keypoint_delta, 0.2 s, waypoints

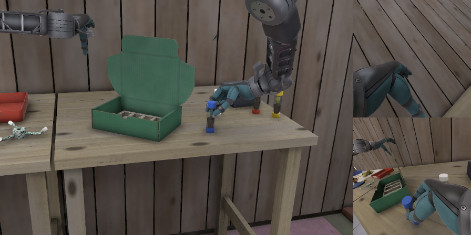R 123 385 1143, -66 64 -38, -50 0 86, 15, tips 15 25 125, 15 66 126, 6 44 74, -10 40 66. L -308 206 1375, 6 71 70, -6 70 -71, 96, tips 15 12 123, 21 -106 124, 4 -106 125, -13 -107 122. Base. Camera 458, 1 34 94, 100 -3 0

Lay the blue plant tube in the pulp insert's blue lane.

R497496501495500511509500485t500513496i502488497m500500495r500500495 L501500501501501498499502499i500500500m500500500 B500500500
